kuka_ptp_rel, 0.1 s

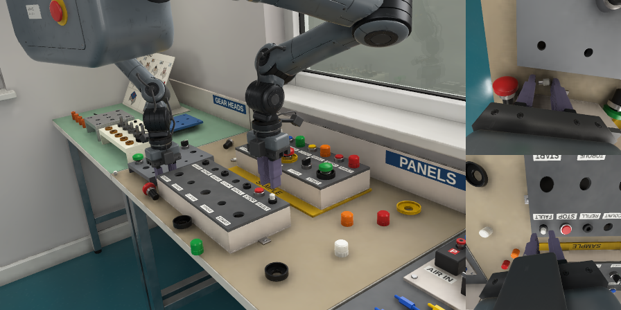R joints 67 37 -109 117 -68 -30 -9, 293 -157 122, -1 0 -100, 8 100 0, 22. L joints 63 45 -123 102 -40 -28 35, 293 258 12, 0 0 -100, 97 -26 0, 33. Torso joints 590. Base. Camera -474 -803 601, 66 66 -37, 67 -73 -10

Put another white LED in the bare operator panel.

R: PTP_REL {A1 0.00, A2 0.07, A3 -0.02, A4 0.06, A5 -0.01, A6 -0.02, A7 0.00}
L: PTP_REL {A1 1.23, A2 0.83, A3 0.06, A4 1.96, A5 -1.33, A6 -0.21, A7 -0.72}
L: GRIP(21.6)
